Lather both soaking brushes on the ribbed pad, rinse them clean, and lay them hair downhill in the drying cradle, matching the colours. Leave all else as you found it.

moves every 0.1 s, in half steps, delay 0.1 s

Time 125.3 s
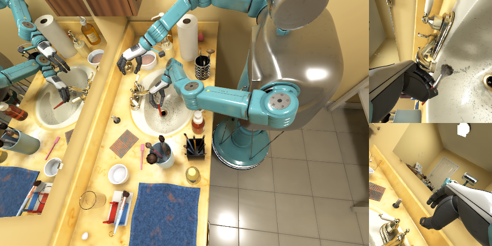C565 R424664394462589475417455467038t515520624i521574626m504573625e513623466 L449711375500580440594521527007t514464624i521443625m504442626e499650348

hold
hold
hold
hold
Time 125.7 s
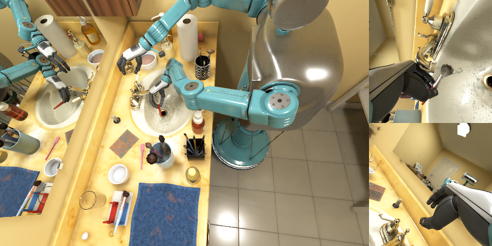C565 R424664394462589475417455467038t515520624i521574626m504573625e513623466 L449711375500580440594521527007t514464624i521443625m504442626e499650348

hold
hold
hold
hold
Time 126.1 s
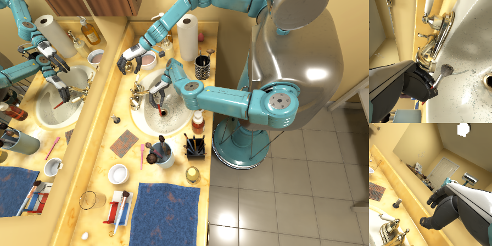C565 R424664394462589475417455467038t515520624i521574626m504573625e513623466 L449711375500580440594521527007t514464624i521443625m504442626e499650348

hold
hold
Lt502483494i499511496
hold
